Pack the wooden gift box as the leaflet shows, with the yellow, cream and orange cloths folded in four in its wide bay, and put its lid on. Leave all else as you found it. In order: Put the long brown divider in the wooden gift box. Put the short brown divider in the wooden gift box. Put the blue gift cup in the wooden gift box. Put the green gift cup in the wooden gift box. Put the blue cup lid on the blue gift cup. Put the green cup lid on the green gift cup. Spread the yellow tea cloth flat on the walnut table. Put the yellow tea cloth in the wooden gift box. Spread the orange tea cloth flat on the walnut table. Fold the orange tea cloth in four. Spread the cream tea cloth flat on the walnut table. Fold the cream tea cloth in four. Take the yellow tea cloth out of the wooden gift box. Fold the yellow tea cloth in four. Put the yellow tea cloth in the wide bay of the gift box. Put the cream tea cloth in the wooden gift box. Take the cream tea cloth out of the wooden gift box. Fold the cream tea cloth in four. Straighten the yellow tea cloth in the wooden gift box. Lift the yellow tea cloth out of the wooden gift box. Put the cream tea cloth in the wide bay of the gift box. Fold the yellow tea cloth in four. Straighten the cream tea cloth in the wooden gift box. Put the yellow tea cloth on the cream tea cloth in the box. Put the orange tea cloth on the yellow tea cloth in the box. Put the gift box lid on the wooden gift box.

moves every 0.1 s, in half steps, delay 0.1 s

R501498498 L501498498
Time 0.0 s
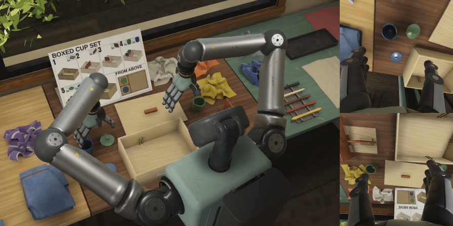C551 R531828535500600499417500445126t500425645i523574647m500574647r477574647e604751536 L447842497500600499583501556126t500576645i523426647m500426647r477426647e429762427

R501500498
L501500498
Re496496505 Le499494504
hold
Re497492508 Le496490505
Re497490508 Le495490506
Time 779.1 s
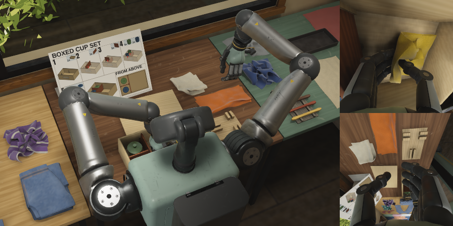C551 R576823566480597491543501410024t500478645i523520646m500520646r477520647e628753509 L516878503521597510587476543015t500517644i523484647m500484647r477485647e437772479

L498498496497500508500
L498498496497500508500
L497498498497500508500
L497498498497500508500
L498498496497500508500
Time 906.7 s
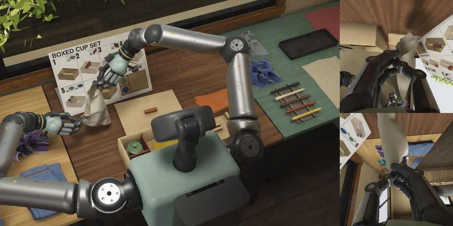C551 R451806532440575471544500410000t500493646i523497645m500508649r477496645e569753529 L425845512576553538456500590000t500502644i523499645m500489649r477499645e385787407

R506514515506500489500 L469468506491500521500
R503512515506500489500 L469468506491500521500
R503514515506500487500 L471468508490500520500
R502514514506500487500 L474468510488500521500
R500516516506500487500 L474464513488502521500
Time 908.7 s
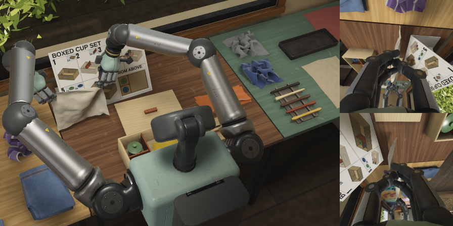C551 R450820546470594483544498410000t500493646i523497645m500508649r477496645e541748516 L401820522532594513457502590000t500502644i523499645m500488649r477499645e407749440

hold
hold
hold
hold
hold
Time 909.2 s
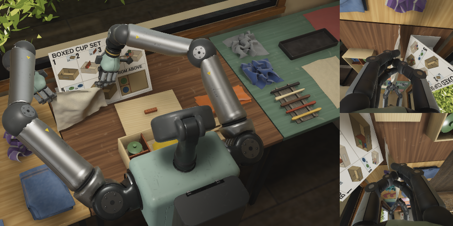C551 R450820546470594483544498410000t500493646i523497645m500508649r477496645e541748516 L401820522532594513457502590000t500502644i523499645m500488649r477499645e407749440

hold
hold
hold
hold
hold
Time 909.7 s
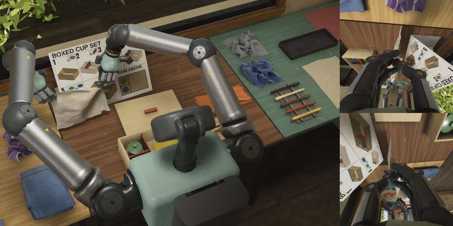C551 R450820546470594483544498410000t500493646i523497645m500508649r477496645e541748516 L401820522532594513457502590000t500502644i523499645m500488649r477499645e407749440

hold
hold
hold
hold
hold
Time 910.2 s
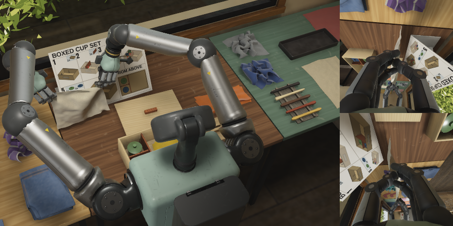C551 R450820546470594483544498410000t500493646i523497645m500508649r477496645e541748516 L401820522532594513457502590000t500502644i523499645m500488649r477499645e407749440

hold
hold
hold
hold
hold
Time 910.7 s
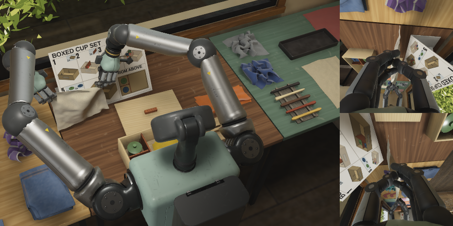C551 R450820546470594483544498410000t500493646i523497645m500508649r477496645e541748516 L401820522532594513457502590000t500502644i523499645m500488649r477499645e407749440

hold
hold
hold
R504502495 L505502497
R505508494 L507508495
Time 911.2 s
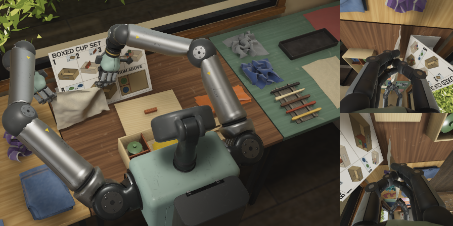C551 R450820546470594483544498410000t500493646i523497645m500508649r477496645e541748516 L401820522532594513457502590000t500502644i523499645m500488649r477499645e407749439

R507512491 L507512491
R511514486 L510516485
R513518480 L510518480
R513520477 L513520477
R514522476 L514522476
